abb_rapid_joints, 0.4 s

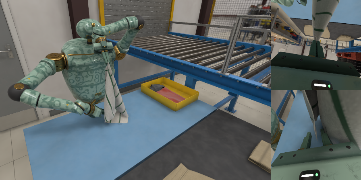R joints 87 52 -106 113 -61 37 -84, 400 -67 53, -13 82 -56, 99 16 0, 32. L joints 153 13 -93 123 -120 93 -106, 403 -33 390, 75 -17 -64, 22 97 0, 2. Torso joints 262. Base. Camera 1167 -438 655, -69 56 -46, 62 79 3
T_ROB_R: MoveAbsJ [86.8,51.6,-105.8,113.0,-60.8,37.4,-83.7], vmax, fine, tool0;
T_ROB_R: g_MoveTo 32.2;
T_ROB_L: MoveAbsJ [153.0,13.1,-92.6,122.7,-120.1,92.8,-106.0], vmax, fine, tool0;
T_ROB_L: g_MoveTo 1.9;
Set_torso [262.5];
Set_base [0.0,0.0,0.0];

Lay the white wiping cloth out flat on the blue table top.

T_ROB_R: MoveAbsJ [86.7,51.6,-105.7,112.8,-60.7,37.5,-83.9], vmax, fine, tool0;
T_ROB_R: g_MoveTo 16.2;
T_ROB_L: g_MoveTo 0.0;
